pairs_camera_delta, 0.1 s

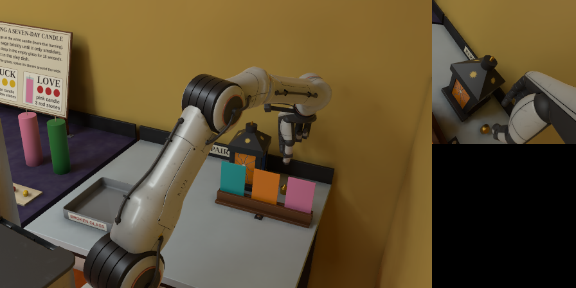R 219 29 1423, -5 89 46, -3 -46 89, 30, tips 21 31 176, 22 102 178, 9 63 100, -14 57 92, -31 56 82. Base. Camera 1667, 4 -89 -45

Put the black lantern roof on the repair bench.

position x=-12 y=-44 z=-13 rotation rx=-0.4 ry=+2.4 rz=+1.1 grip=+1 thumb thumb_x=+0 thumb_y=+0 thumb_z=+0 index index_x=+0 index_y=+0 index_z=+0 middle middle_x=+0 middle_y=+0 middle_z=+3 ring ring_x=+0 ring_y=+0 ring_z=+1 little little_x=+1 little_y=+0 little_z=+1 | base forward=+0 left=+0 turn_left=+0.0
